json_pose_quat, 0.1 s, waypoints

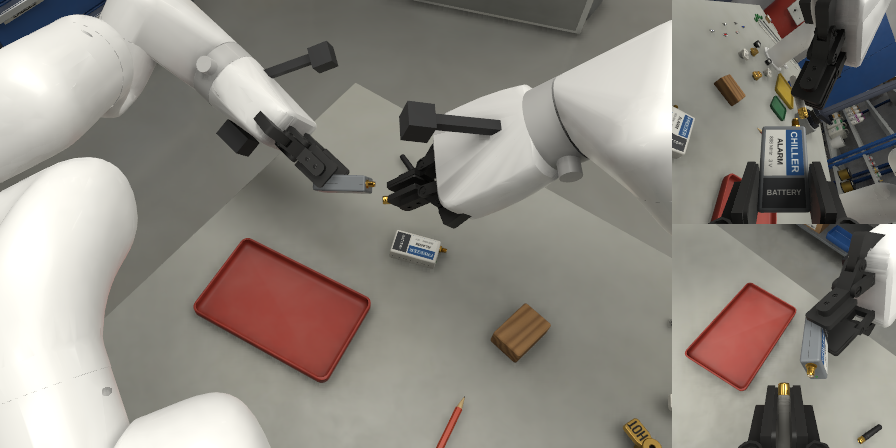R 482 141 1033, 10 69 -72, 99 0 15, 8. L 544 239 994, -70 -69 -17, -49 30 82, 34. Camera 101 216 1559, 54 1 -84, 0 -100 -1
{"right": {"position": [0.482, 0.141, 1.033], "rotation": [0.214, -0.633, -0.676, -0.310], "gripper": 0.008}, "left": {"position": [0.544, 0.239, 0.994], "rotation": [0.641, 0.588, -0.488, -0.064], "gripper": 0.034}}

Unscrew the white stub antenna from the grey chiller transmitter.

{"right": {"position": [0.468, 0.170, 1.019], "rotation": [0.229, -0.640, -0.664, -0.311], "gripper": 0.000}, "left": {"position": [0.561, 0.254, 0.983], "rotation": [0.582, 0.548, -0.600, 0.007], "gripper": 0.000}}
